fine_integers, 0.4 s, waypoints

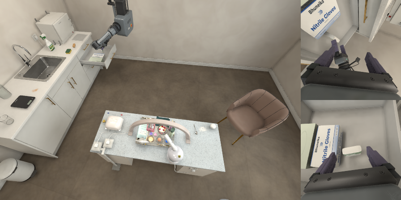R 529 5 761, 59 22 -78, 34 -94 0, 94. L 473 142 912, 64 -58 -51, 47 -22 85, 94. Base. Camera -994 1919 2246, 17 -55 -82, -96 -29 0
52857,485,76091,-28120,-5005,-10004,9351,47295,14212,91199,18696,10156,4112,9361,0,0,0

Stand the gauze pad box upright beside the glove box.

53958,693,74059,-28089,-5113,-9974,9351,47296,14232,91186,18716,10153,4114,9361,0,3,0
